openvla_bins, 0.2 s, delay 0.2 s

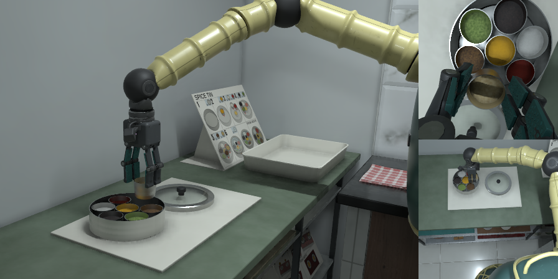R -170 95 1170, -2 97 23, -85 -14 51, 56. Base. Camera 498, 4 -97 -23

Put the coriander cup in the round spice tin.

128 128 128 128 128 128 114 128 128 128
